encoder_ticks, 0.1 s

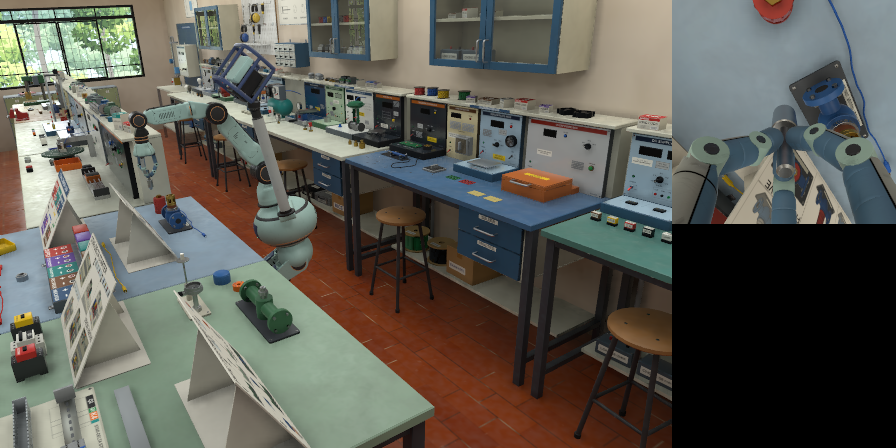R joints -17 16 67 -3 86 -125, 493 142 1091, -1 1 -100, -79 62 1, 5, tips 0 -9 145, 9 5 146, -10 6 145. Torso joints 168. Base. Camera 17 2607 1723, -14 -92 -37, -98 17 -5
1855,2235,2813,2017,3027,625,5,0,-9,145,9,5,146,-10,6,145,168,0,0,2048

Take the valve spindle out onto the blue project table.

1882,2256,2861,2017,2954,602,23,0,13,130,-21,-12,120,19,-10,122,168,0,0,2048
